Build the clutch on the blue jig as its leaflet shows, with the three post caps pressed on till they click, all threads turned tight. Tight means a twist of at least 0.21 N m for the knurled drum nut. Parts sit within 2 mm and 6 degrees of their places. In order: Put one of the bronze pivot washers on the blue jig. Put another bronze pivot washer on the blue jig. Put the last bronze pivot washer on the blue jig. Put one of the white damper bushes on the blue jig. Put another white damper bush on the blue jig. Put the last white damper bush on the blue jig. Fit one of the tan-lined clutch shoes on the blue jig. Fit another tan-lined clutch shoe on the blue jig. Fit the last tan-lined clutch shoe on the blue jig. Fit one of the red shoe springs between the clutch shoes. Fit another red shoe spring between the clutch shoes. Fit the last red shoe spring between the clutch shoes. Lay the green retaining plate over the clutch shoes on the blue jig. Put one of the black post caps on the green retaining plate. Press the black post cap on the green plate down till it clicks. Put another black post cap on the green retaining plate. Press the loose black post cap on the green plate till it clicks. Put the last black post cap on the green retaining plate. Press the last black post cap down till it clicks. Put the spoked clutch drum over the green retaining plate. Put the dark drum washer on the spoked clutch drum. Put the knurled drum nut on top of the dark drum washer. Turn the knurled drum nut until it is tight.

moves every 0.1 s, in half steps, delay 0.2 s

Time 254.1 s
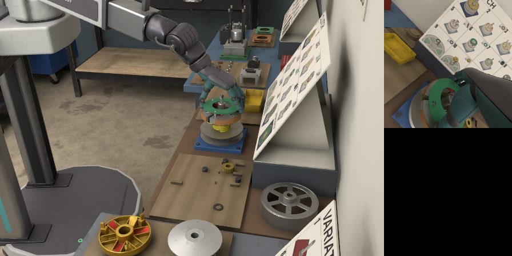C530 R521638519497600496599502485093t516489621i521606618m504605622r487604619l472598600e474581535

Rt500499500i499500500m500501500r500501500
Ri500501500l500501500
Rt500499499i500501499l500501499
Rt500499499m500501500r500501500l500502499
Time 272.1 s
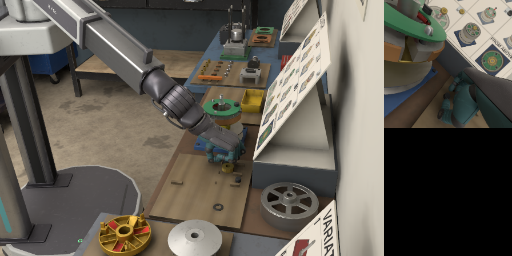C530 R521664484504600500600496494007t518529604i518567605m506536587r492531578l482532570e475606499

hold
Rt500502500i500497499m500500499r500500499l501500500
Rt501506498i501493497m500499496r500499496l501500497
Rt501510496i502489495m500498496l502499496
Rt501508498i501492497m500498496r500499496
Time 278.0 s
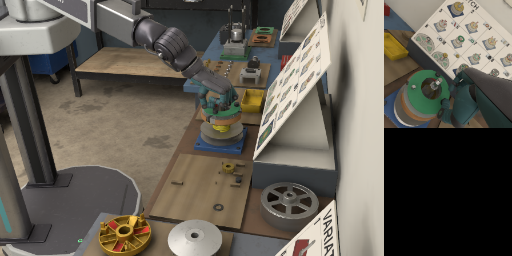C530 R518635507504600500599496489006t518530604i518566605m507534581r491530575l482532566e470580522

R502514500m500501503
R500516500l500500503
R502520500m500501502l500500501
R504524500t500499503l500500501
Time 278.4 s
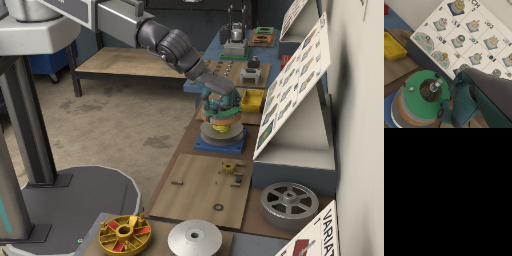C530 R519636507504600500599496489006t518529603i518566605m507536584r491531577l482533568e471581522

R504524500t500498504l500500501
R504526500t500498505
R506526499500500500500t500497506
Rt500496507
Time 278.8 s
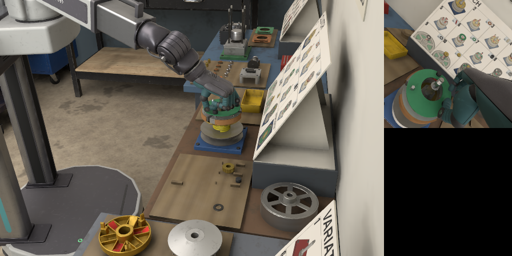C530 R519637507504600500599496489006t518531600i518566605m507536586r491531578l482532569e471582522

Rt500496508
Rt500495509
Rt500495509
R506516497t500494510
R506500497
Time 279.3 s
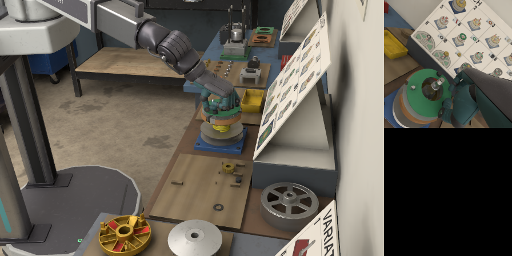C530 R519637508503600500599497489005t517531600i518566605m507536586r491531578l482532570e472582522

R503488496t500494509
R501478492500502498500t500494506
R500482480502504500500
R497502462502508502500t500502497
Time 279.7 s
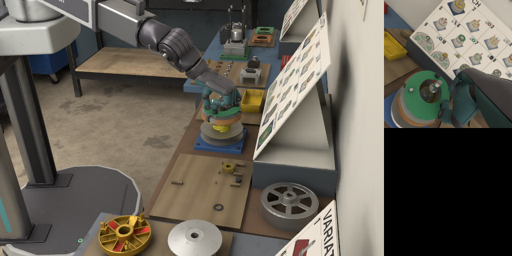C530 R520636507503600500599497489007t518529606i518566605m507536586r491531578l482532570e472580522

R494526438504514501500t500504494
R488542417506520501500t500505494
R482548401506526499500
R481550396506532497500
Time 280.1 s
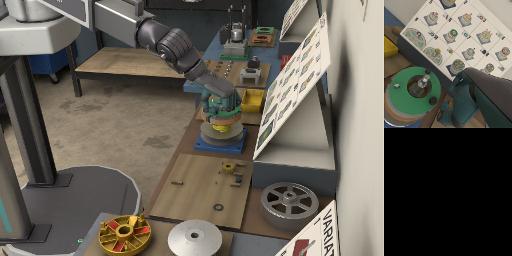C530 R519634501503600501599498484011t518525609i518566605m507536586r491531578l482532570e472580515

R489554397506534497500
R506554403506532497500
R524552418504526498500
R541542441502520498500
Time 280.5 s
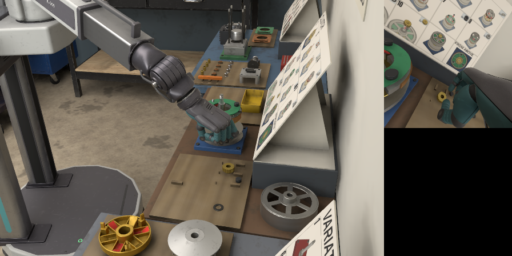C530 R515645479504600506593498463007t518529604i518566605m507536586r491531578l482532570e470590499

R544530462500514496500
R538522481500508496500
R527514493500504498500
R516508496
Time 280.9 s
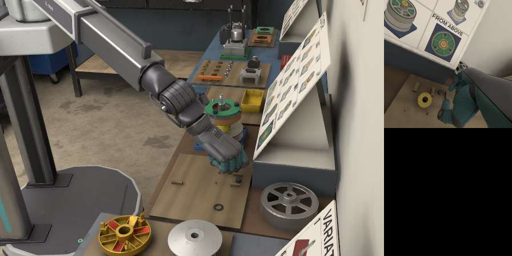C530 R522656462508599509584498446007t518529604i518566605m507536586r491531578l482532570e477599488

R508504499498502500500
hold
hold
hold
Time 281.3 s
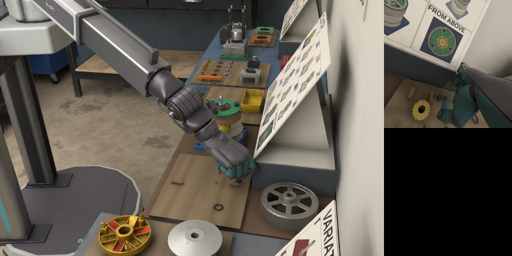C530 R526659461509599508583497444007t518529604i518566605m507536586r491531578l482532570e480602487

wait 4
R500502502
R502506504
R505510505
R505510505
R502510504
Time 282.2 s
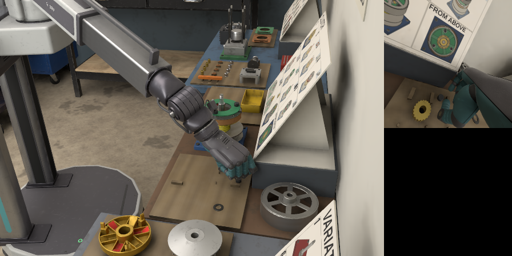C530 R526659461509599508583497444007t518529604i518566605m507536586r491531578l482532570e481602487

R502510504
R505512505
R505512505
R505512505
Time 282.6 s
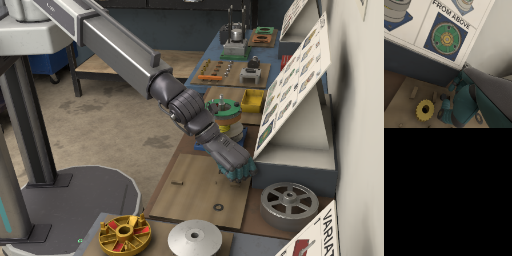C530 R527661462509599508583497444007t518529604i518566605m507536586r491531578l482532570e481604488

R505514505
R505514505
R505512505
R502500502500500500500
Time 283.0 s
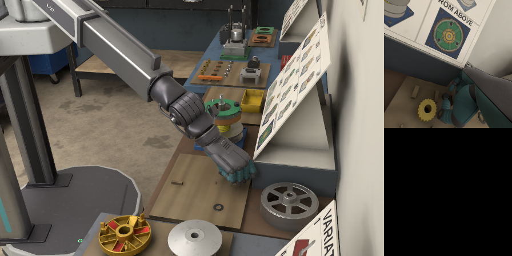C530 R527663462510599508583496444007t518529604i518566605m507536586r491531578l482532570e481606488

R502496504
R504498503498498502500
hold
hold
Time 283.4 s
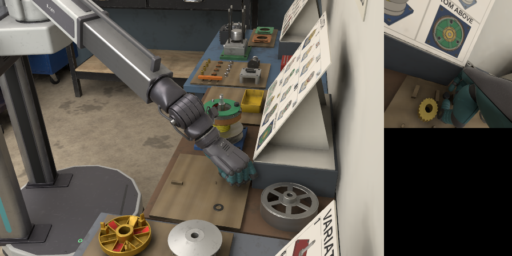C530 R527664462511599509582496443007t518529604i518566605m507536586r491531578l482532570e481607488

hold
R503498506500506502500
R503500506502512502500
R502504504502508502500i500501501
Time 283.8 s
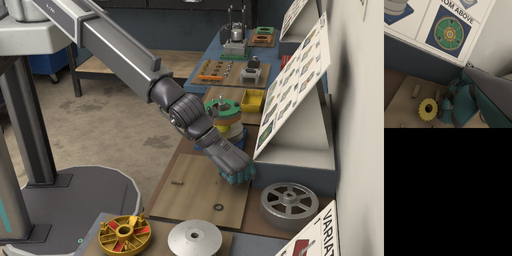C530 R527664462511599509582496443007t518529604i518566605m507536586r491531578l482532570e481607488

R502506504
R502506502498500500500
R502506502
hold
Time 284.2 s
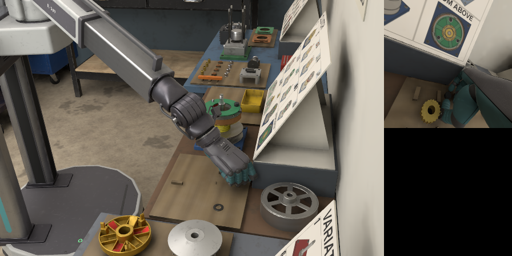C530 R527665463511599510579498438007t518529604i518567606m507536586r491531578l482532570e482607489

R502502502i500499499
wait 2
Rt500503500i500496499
R502504500t500504500i501495499
hold
Rt500503501i501496500
Ri501496500
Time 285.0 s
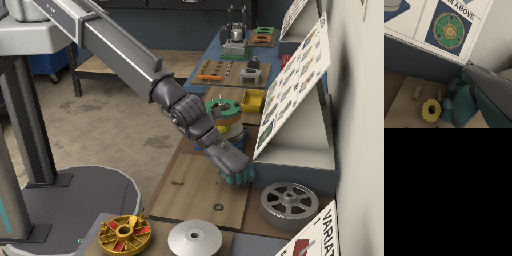C530 R527665463511599509579497438004t518531603i518564605m507536586r491531578l482532570e482608490

Rt500502501i501496500
Rt500499500i500499499
Rt500501499i500497498m500499498r500499497l501500499
Rt500504497i501495496m500498496r500499496l502499496
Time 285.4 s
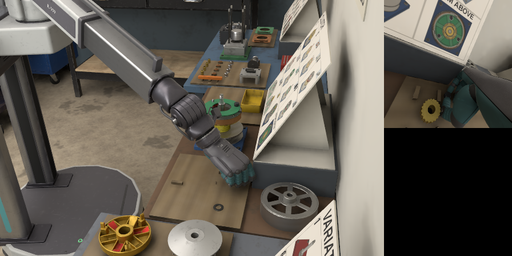C530 R527665463511599509579497438000t518534604i519561605m507536586r491531578l482532570e482608489

R502500502t500504498m500498496
R502490502t500506498i501493497m500498496r500499496l502499496
R500474502m500498496r500499496l501499496
R498448502500504500500m500499496r500499496l501499496
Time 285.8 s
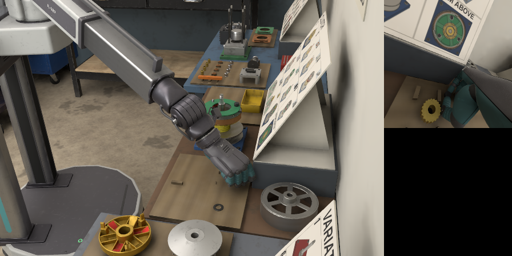C530 R527665463511599509579497438000t518534603i519560603m507535583r492530575l483531566e482608490

R493428507500510500500m500499496r500499496l501499496
R473416524500522500500m500499496r500499496l501500496
R453412544500536500500m500499496r500499496
R446420569500546500500m500499496r500499496
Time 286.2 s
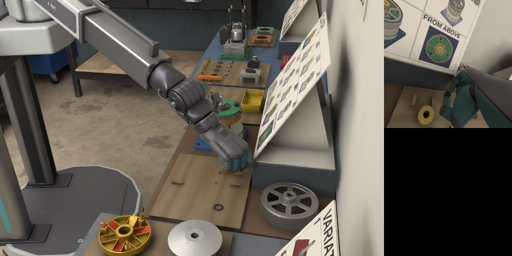C530 R525653464511599509575497434000t518535604i519560604m507533578r492529571l484530561e481599491

R450434587500552502500m500499496r500499496l500501498
R462446601502556502500
R475458610502560500500m500500497r500500496
R486468615500560502500
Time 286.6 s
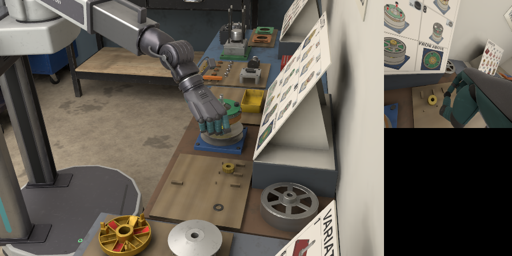C530 R515638477513599505551497414000t518535604i519560604m507532574r492528568l484530558e473583513

R492476618500558502500
R501486621502556502500
R509496618502550502500
R515510601500540502500
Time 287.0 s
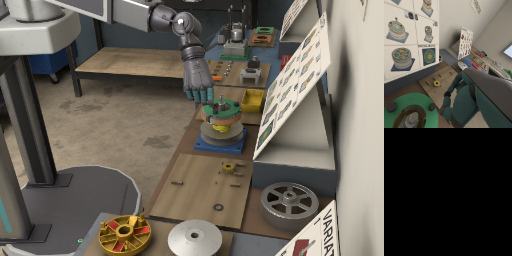C530 R511629505515599498504497400000t518535604i519560604m507532571r492528565l483531557e476576542

R514522583502530502500
R511530555502520502500
R508532529502512502500
R505524511
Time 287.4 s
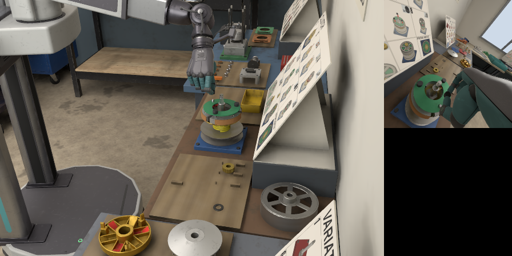C530 R513631525514599493476497403000t518535604i519560604m507532571r492528565l483531557e486577562

R504514503
R502508500
hold
hold
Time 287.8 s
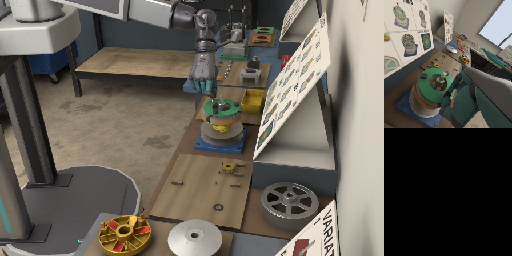C530 R514636527513599494472497404000t518535604i519560604m507532571r492528565l483531557e488581565

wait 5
R498502498
R498502496
R498502496
R498504496
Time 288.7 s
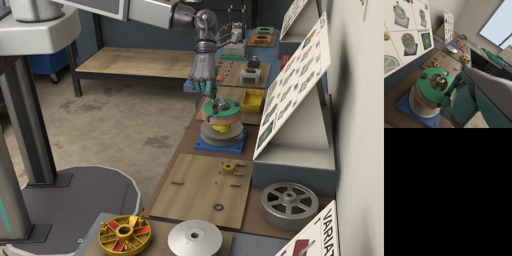C530 R513636527513599494472497404000t518535604i519560604m507532571r492528565l483531557e488581565

R500508498
R502510500
R502512500
hold
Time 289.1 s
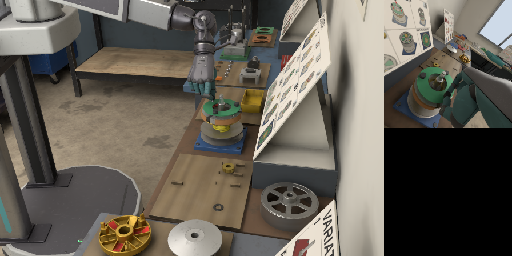C530 R513637526513599494472497404000t518535604i519560604m507532571r492528565l483531557e488582565

R502504498
hold
R502500500
hold
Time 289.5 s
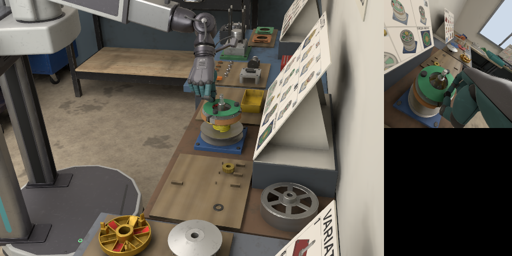C530 R513638527513599494473497404000t518535604i519560604m507532571r492528565l483531557e488583565

hold
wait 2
Rt500504498m500500499
Rt500502499i500497499r500500499
Rt500499500i500501500m500500501r500500499
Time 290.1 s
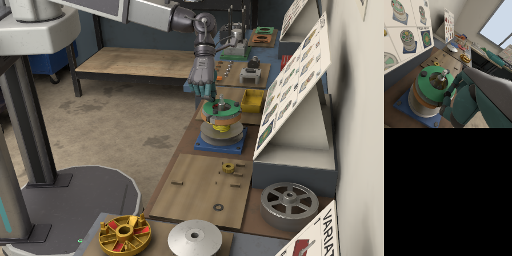C530 R513638527513599494472497404000t518535604i519560604m507532571r492528565l483531557e488583565

Rm500500501r499500500
Rt500499500r499500500
Rt500499500i500501500r500500499
Rt500497500i500502500r500500499
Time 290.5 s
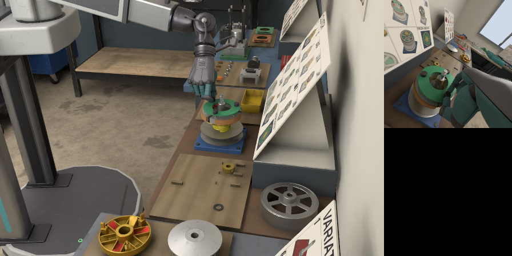C530 R513638527513599494472497404000t518534604i518561605m507532571r492528565l483531557e488583565

Rt500493501i499506501m500500502r500500502l500500502
Rt500494501m500502508r500500504
Rt499498500i499503500m500502511r500502509l499500508
Rt500501499m499502510l500499508
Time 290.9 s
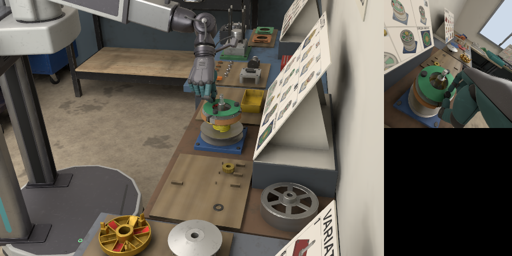C530 R513638527513599494472497404004t518530604i518565605m507532572r492528567l483531558e488583565

R500494500m499501503r499503507l500501509
R500486498m499501503r499502504l500502507
R502482498500500504500m500501503
R501484496503500508500r500500501
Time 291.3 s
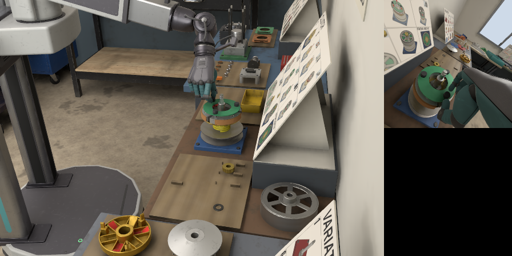C530 R513637527513599494472497404006t518529604i518567605m506534582r491531576l483531567e488583565

R503490490503500512500m500501503
R502496482504500514500m500501502
R502500480504500514500m500502502l500500501
R502504484503500512500m500501501
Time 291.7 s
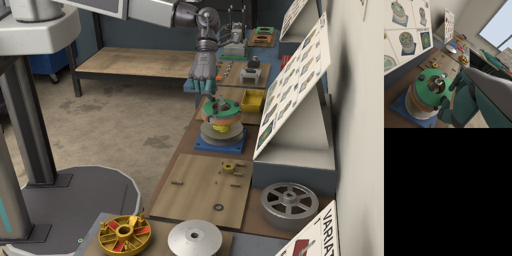C530 R513634525506600496473497404006t518529604i518567605m506535585r491531578l482532570e490580563

R503508490
R500512496
R500514500
R502516500
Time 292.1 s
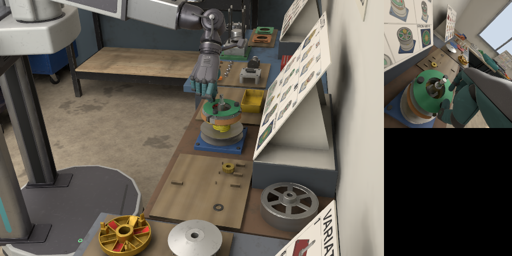C530 R513635522500600498473498404007t518529604i518567605m506536587r491531578l482532570e494580559

R502518500500500502500t500499502
R502522498t500498503
R502522498
R500524496t500497505
